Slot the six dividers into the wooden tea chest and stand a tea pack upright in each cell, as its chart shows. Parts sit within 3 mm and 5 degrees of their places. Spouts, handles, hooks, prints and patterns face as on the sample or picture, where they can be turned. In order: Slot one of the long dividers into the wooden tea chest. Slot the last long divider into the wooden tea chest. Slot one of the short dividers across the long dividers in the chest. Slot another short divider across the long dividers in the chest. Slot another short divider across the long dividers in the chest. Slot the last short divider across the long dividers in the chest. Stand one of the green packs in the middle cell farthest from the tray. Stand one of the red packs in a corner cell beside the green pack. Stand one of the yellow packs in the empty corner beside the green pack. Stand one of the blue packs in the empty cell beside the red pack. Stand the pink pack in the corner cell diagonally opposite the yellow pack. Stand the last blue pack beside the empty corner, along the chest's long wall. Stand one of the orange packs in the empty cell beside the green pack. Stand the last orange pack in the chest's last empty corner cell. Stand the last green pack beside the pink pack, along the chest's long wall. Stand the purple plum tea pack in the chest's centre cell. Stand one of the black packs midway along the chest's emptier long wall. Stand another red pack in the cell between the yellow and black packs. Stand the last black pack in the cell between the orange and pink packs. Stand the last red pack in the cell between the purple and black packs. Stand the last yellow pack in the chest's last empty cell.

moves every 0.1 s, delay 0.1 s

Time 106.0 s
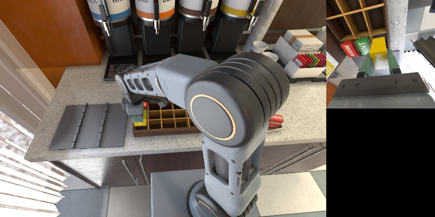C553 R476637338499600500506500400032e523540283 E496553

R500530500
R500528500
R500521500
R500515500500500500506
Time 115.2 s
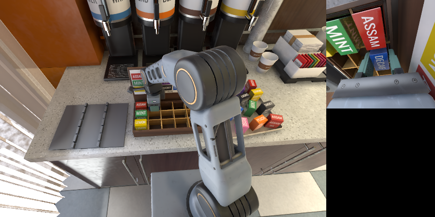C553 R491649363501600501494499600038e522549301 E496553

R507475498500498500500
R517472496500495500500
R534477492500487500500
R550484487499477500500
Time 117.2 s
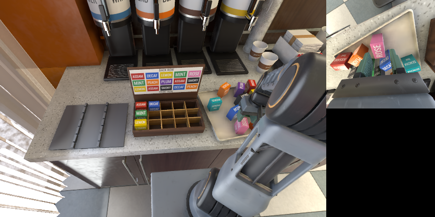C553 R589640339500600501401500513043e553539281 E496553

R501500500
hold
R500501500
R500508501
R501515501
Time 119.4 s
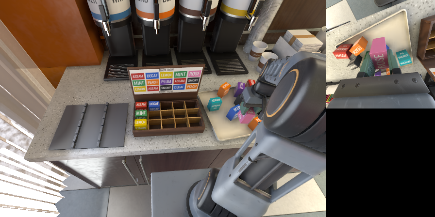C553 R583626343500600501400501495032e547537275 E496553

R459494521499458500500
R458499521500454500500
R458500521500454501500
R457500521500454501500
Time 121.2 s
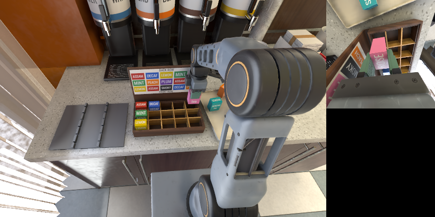C553 R536630366500600500506500400032e539541290 E496553

R500516502
R500525502
R500529502
R500530501500500501500
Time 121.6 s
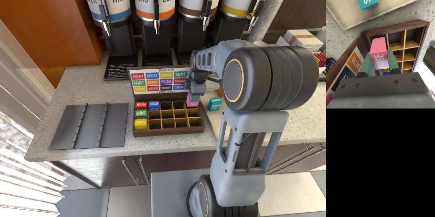C553 R536641367499600500506500400032e539543295 E496553

R500528500
R500521500
R500514500500500500506
R500507500
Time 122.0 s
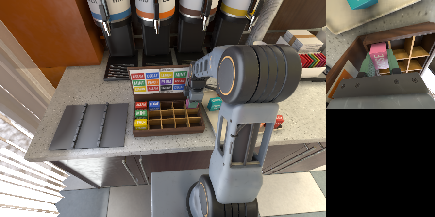C553 R536648366499600500505500400032e539545300 E496553

hold
R500502500
hold
hold
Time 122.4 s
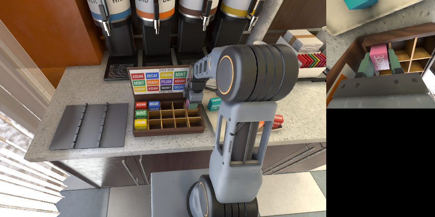C553 R536649366499600500505500400038e539545301 E496553

R500493500
R501485500500500500505
R505477499500499500500
R512474498500497500500
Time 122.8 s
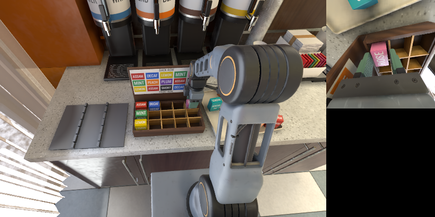C553 R536644366499600500506500400043e540544298 E496553

R529476495500493499500
R545482492500489499500
R557491490500485500500
R561497490500483500500
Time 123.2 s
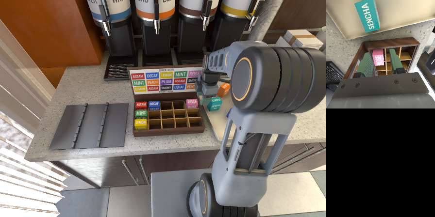C553 R553636364499600500520500402043e544541292 E496553

R564500489500482499500
R563501489500483499500
R557504490500486499500
R549508492500489499500
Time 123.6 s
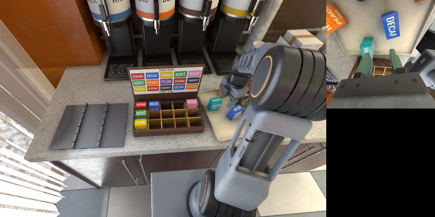C553 R580637359499600500544500410043e552542291 E496553

R534510495500493499500
R518511497
R506507499
hold
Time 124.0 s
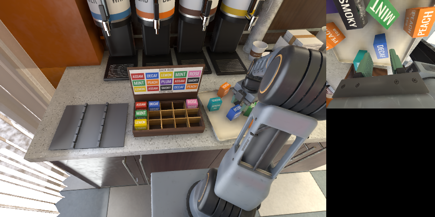C553 R588640357500600500548500412043e556544294 E496553

hold
hold
R499508499
R498516498
R498521498
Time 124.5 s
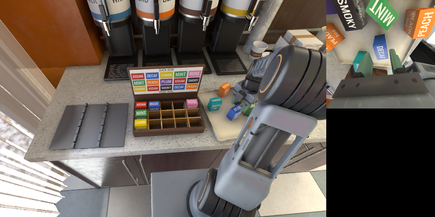C553 R587642357500600500548500412043e556544295 E496553

R499520499500500500487
R499515499
R500508500
hold
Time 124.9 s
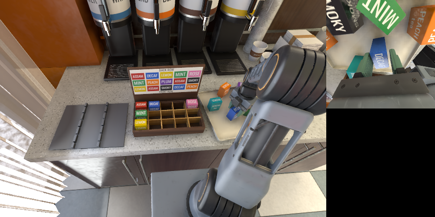C553 R587649357500600500548500412043e558546297 E496553

hold
hold
hold
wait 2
R500492500
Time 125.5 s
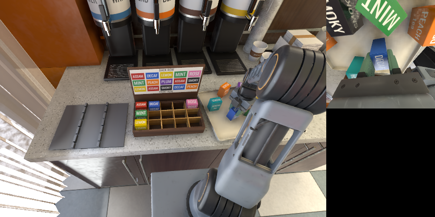C553 R587650357500600500548500412032e558546298 E496553

R500483500
R500468500
R499458500
R495456499500503500500
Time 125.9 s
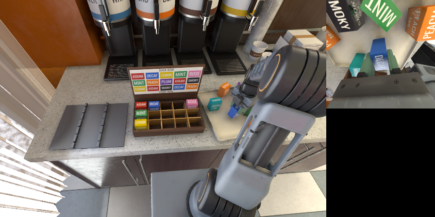C553 R587640357500600500548500412032e555543292 E496553

R489463497500509500500
R479473494500525500500
R470483492500539500500
R468491492500548500500
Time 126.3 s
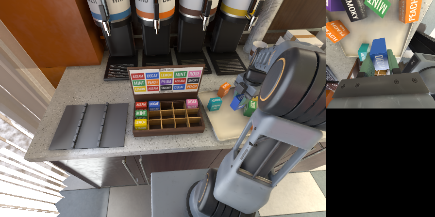C553 R581626355500600500526500403032e549539284 E496553

R471495493500550500500
R474498494500550501500
R473500493500550501500
R473500493500550500500
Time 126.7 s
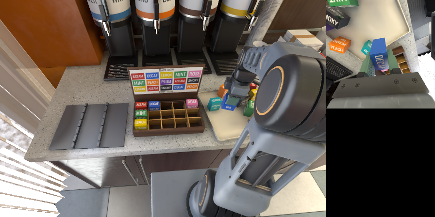C553 R567625352500600500449500414032e545537278 E496553

R474500493500550500500
R474500493501550500500
R474500493501550501500
R474500494500549501500
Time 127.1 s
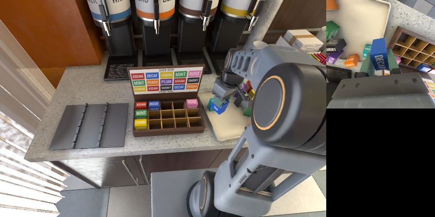C553 R557625349501600501408501460032e543537273 E496553

R474500494500549501500
R474500494500550500500
R474500493500550501500
R474500493500550501500
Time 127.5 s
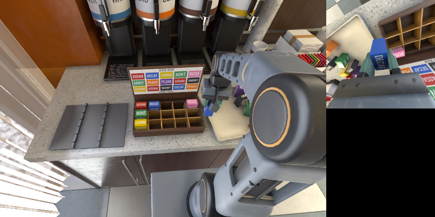C553 R546625347501600501404501529032e541536270 E496553

R474500493500549501500
R474500493500549500500
R472501493501549500500
R469505492501546501500
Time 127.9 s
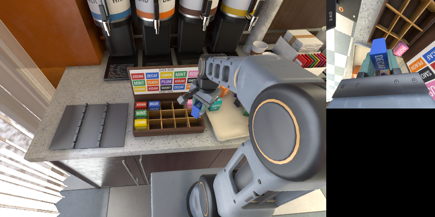C553 R535625344501600501446500584032e540536268 E496553

R468509492500541501500
R475512494500528501500
R485513496500514500500
R494509498
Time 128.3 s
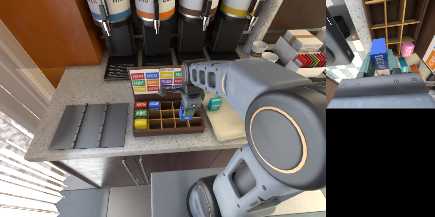C553 R524629341501600501493499600032e539536269 E496553

hold
R500500500500500501500
hold
hold
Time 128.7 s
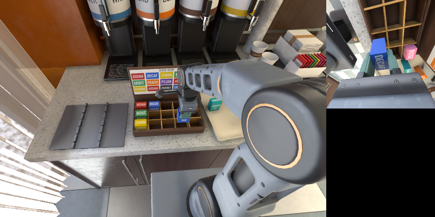C553 R523630340500600501494499600032e539536269 E496553

R500507501
R499515501500500499500
R499524501
R500529500
